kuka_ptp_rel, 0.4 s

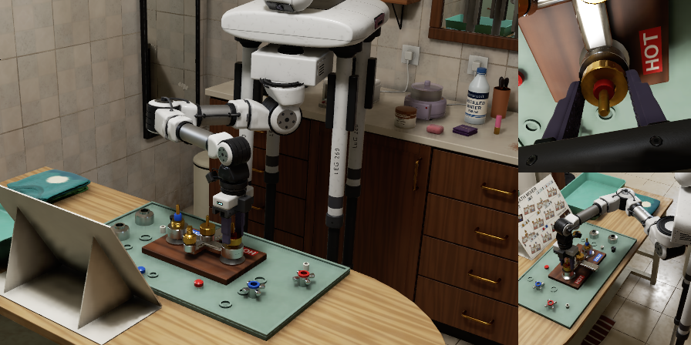R joints 52 94 -87 112 -85 91 164, 696 36 100, 0 1 -100, -97 24 0, 44. Torso joints 606. Base. Camera 2271 661 935, -88 -31 -36, -35 94 3

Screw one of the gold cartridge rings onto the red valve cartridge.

PTP_REL {A1 0.00, A2 -0.04, A3 -0.10, A4 0.05, A5 -0.10, A6 -0.08, A7 0.17}
GRIP(58.8)
